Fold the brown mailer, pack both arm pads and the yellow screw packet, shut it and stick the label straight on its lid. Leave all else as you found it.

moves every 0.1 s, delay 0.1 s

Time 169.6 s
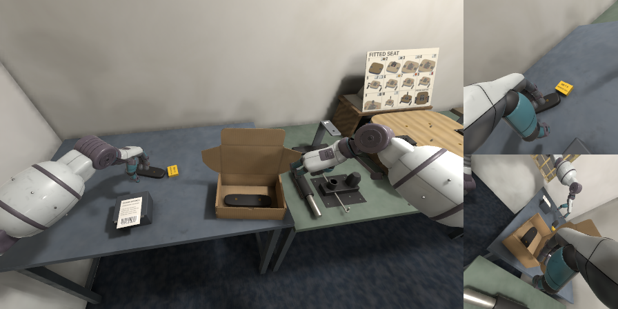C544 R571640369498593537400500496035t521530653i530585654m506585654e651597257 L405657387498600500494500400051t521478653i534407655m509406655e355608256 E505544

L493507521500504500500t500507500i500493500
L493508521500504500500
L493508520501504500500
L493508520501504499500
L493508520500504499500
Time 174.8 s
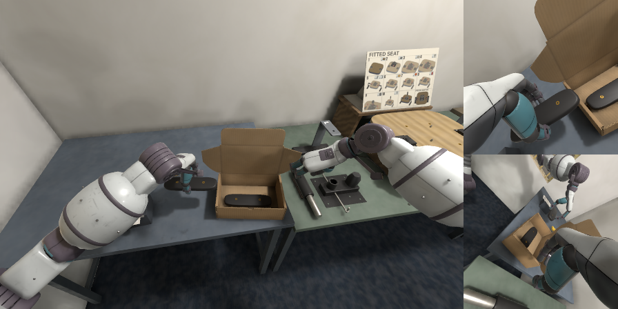C544 R571640369499593537400500496035t521530653i530585654m506585654e651597257 L465649367500600500497500400051t521480653i534408654m509408654e378627267 E505544

L562502499e548517526
L562502499e549515524
L562501499t501476496e551514522
L562501499e552512520
L562501499e552509518
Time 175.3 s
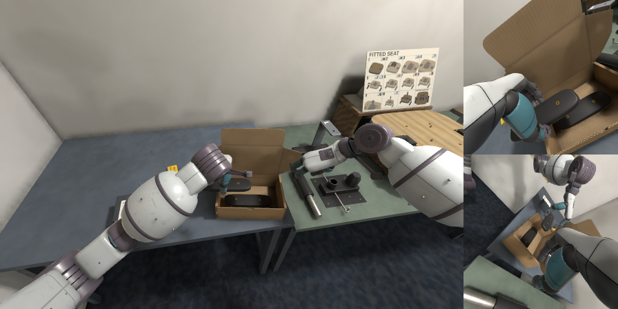C544 R571640369499593537400500496035t521530653i530585654m506585654e651597257 L497650366500600500497500400051t521480653i534408654m509408654e404636280 E505544

L561501499e551506517
L544501499e536503511
L519501499e515502504
hold
hold
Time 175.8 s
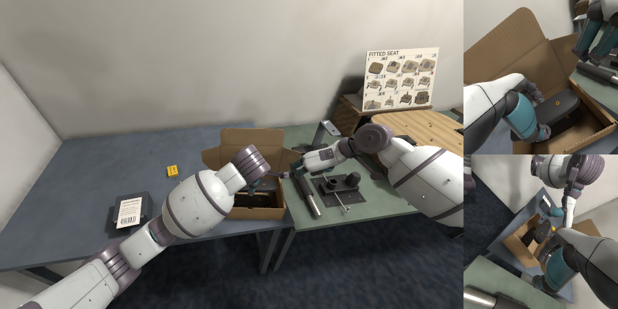C544 R571640369498593537400500496035t521530653i530585654m506585654e650597257 L519650366499600500497500400051t521480653i534408654m509408654e425639287 E505544

hold
hold
L501519499
L500537499
L499545498
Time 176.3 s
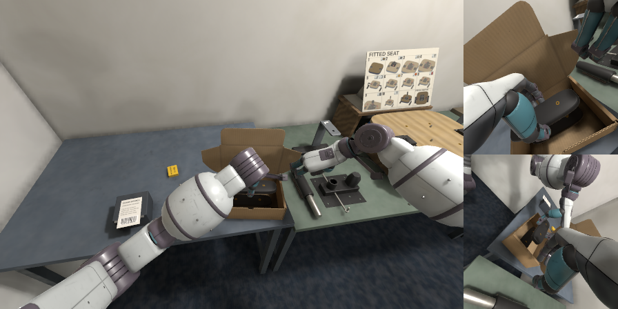C544 R571640369498593537400500496035t521530653i530585654m506585654e651597257 L519655366500600499497499400051t521480653i534408654m509408654e424640286 E505544

L499540500e493507485
L500533500e494505489
L500526499e496504491
L501514499
L500504500
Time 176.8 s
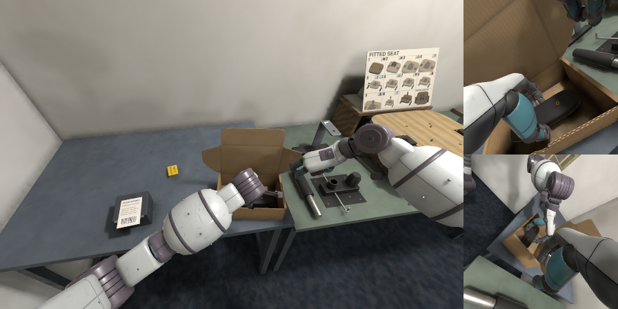C544 R571640369498593537400500496035t521530653i530585654m506585654e651597257 L518673365499600499497499400051t521480653i534408654m509408654e422643279 E505544

hold
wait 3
L500498500
hold
hold
hold
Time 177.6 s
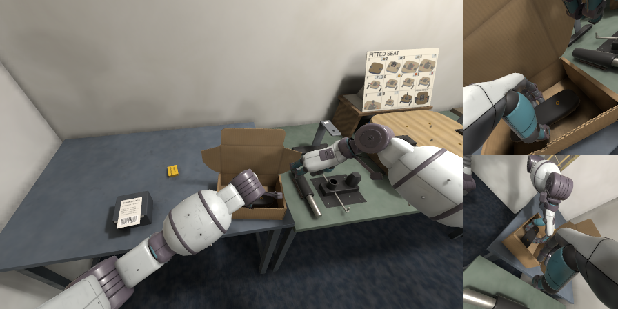C544 R571640369498593537400500496035t521530653i530585654m506585654e651597257 L518673366500600500497500400051t521480653i534408654m509408654e422644279 E505544

L500500500t501481497i499509499m500509498
Lt500494500i500503500m500503500
Lt500501500i500499500m499500500
Lm500499500
Li500499500
Lt500500499i500499500m500499500
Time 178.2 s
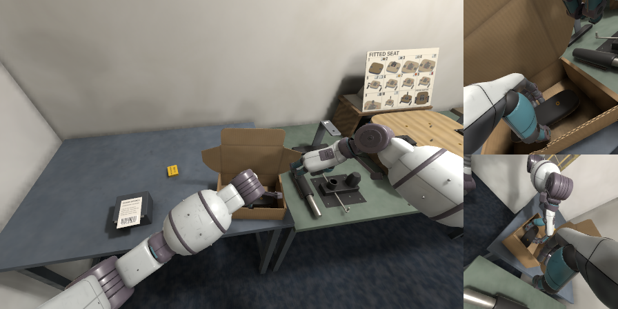C544 R571640369498593537400500496035t521530653i530585654m506585654e651597257 L518673366500600500497500400055t521482653i534407655m509407655e422644279 E505544

Lt500502500i500497500m500497500
Lt500503500m500497499
Lt500502500
Lt500499500i500499500m500499500
L500497500t501498500
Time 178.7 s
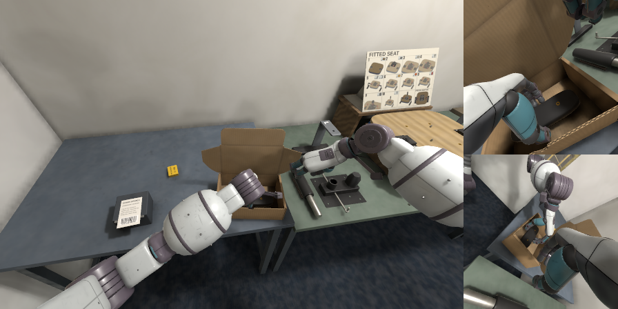C544 R571640369498593537400500496035t521530653i530585654m506585654e651597257 L518673366500600500497500400061t521485653i534403655m509403654e422644279 E505544

L499477500i499499500m500499501
L496457500500501500500t500498500
L486453501500504500500e486488515
L474463501500508500500t500499500e471485511
L457476503500513500500e451483501
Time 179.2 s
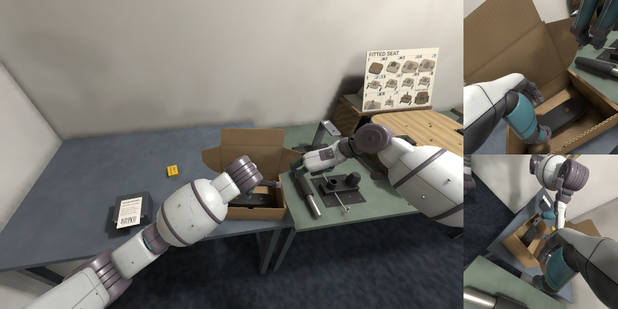C544 R571640369498593537400500496035t521530653i530585654m506585654e651597257 L514657366500600500493500400059t521482653i533403655m509402655e420641283 E505544

L444485504500517500500e437478493
L435492504499519500500e428473486
L433494503499520500500e427467483
L433494504499521500500
L433495504499521499500
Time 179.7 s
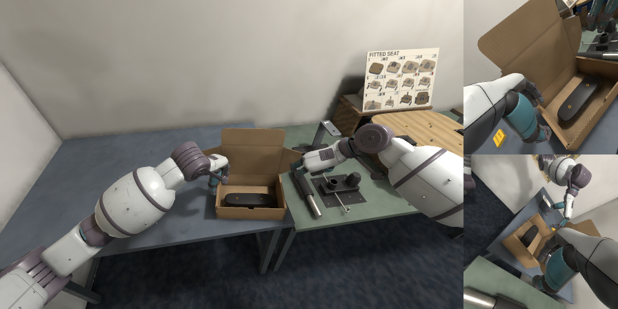C544 R571640369498593537400500496035t521530653i530585654m506585654e651597257 L485651367499600501461500408059t521482653i533403655m509402655e389629279 E505544

L434495507499521499500
L436497511499521499500
L442498520499521499500
L448500530500521499500
L456501542500522500500
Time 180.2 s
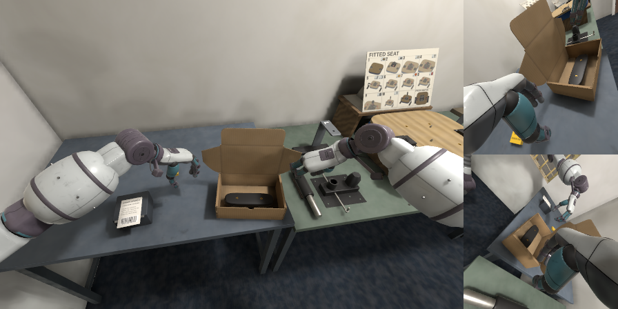C544 R571640369498593537400500496035t521530653i530585654m506585654e651597257 L453648374500600500429500429059t521482653i533403655m509402655e362608271 E505544

L462505550500522500500
L468510554499521500500
L470517554500519500500
L473526551500516500500
L476531545501512501500
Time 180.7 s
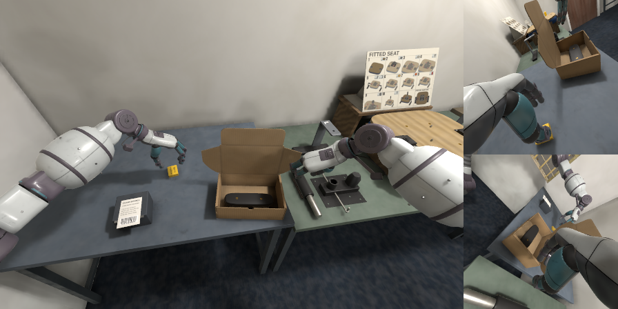C544 R571640369499593537400500496035t521530653i530585654m506585654e651597257 L434654399501600500408501460059t521482653i533403655m509402655e368603286 E505544

L486523527501507501500
hold
hold
hold
hold
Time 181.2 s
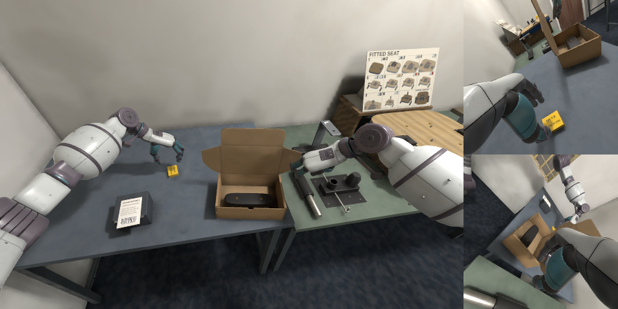C544 R571640369498593537400500496035t521530653i530585654m506585654e651597257 L429661409501600500405501468059t521482653i533403655m509402655e378604297 E505544

hold
L499502501
L499502501
hold
hold
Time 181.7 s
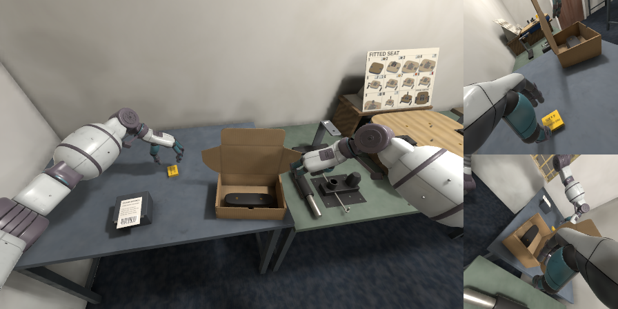C544 R571640369498593537400500496035t521530653i530585654m506585654e651597257 L429662409500600500405500468059t521482653i533403655m509402655e378604296 E505544

hold
hold
L502514501500499500500t500503500i500497500m500497500
L503528502
L504534502500499500500
L503528503500499501500
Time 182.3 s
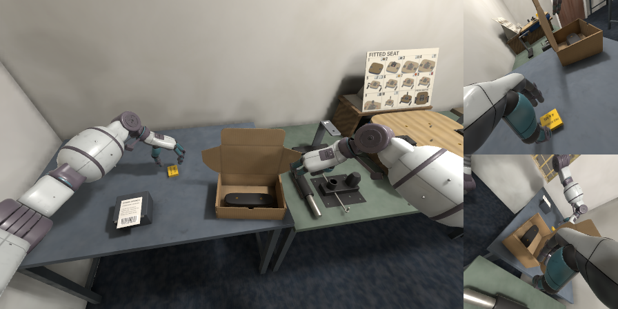C544 R571640369498593537400500496035t521530653i530585654m506585654e651597257 L429667409500600500406500467063t521484653i533400655m509400655e381606297 E505544

L501524502500499501500
L501520500
L500512499
L500504500
hold
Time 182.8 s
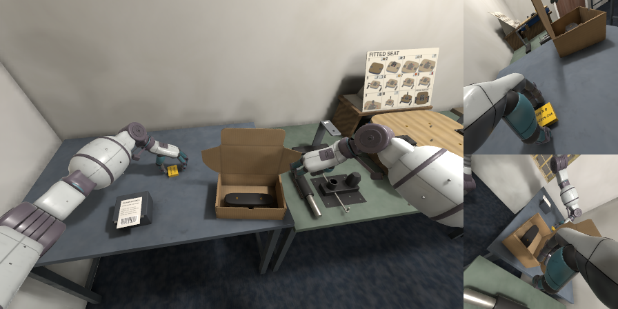C544 R571640369498593537400500496035t521530653i530585654m506585654e651597257 L430679410500600500406500466064t521485653i533400655m509400654e385610297 E505544

hold
Lt500497500i500502500m500502500
Lt500494500i500505500m500505500
hold
Lt500495500i500505500m500505500
Lt500496500i500505500m500505500
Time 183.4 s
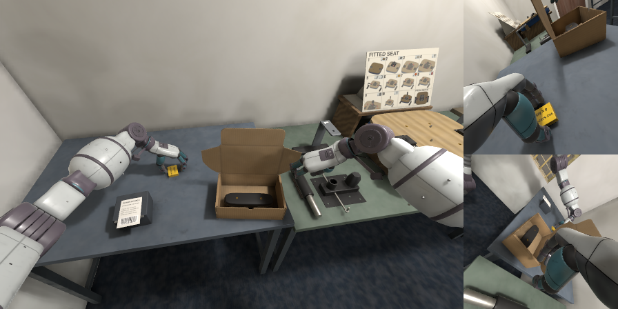C544 R571640369498593537400500496035t521530653i530585654m506585654e651597257 L430679410500600500406500466058t521481653i533403655m509403654e385610297 E505544

Lt500496500i500505500m500505500
L500502499500500500500t500496500i500505500m500505500
Lt500496500i500506500m500505500
Lt500496500i500506500m500505500
Lt501495500i500506500m500505500
